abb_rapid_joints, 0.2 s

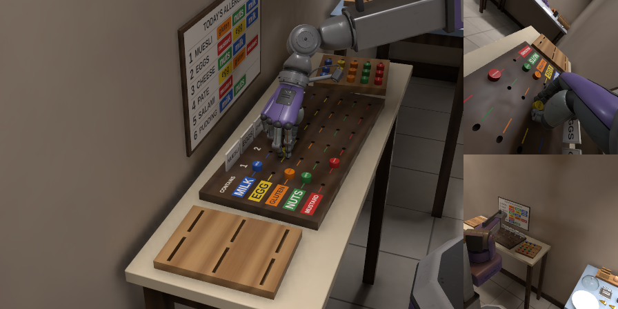R joints -31 79 178 34 -60 -68, 601 442 36, 1 0 -100, 8 100 0, 16, tips 15 32 122, 24 62 123, 6 64 123, -8 29 65, -17 31 57. Torso joints 687. Base. Camera 277 1533 742, 32 -78 -54, -93 -37 -2
MoveAbsJ [-30.7,78.6,177.8,34.3,-59.7,-68.0], vmax, fine, tool0;
g_MoveTo 16.3;
Set_thumb [15.4,31.9,122.1];
Set_index [23.8,62.3,122.8];
Set_middle [6.4,63.9,123.0];
Set_ring [-8.0,28.6,65.0];
Set_little [-17.1,31.4,56.9];
Set_torso [687.4];
Set_base [0.0,0.0,0.0];

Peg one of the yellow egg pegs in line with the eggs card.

g_MoveTo 17.9;
Set_thumb [15.4,30.9,122.1];
Set_index [23.8,64.8,122.8];
Set_middle [6.5,64.4,122.5];
Set_ring [-7.7,28.6,63.8];
Set_little [-16.5,31.0,58.0];
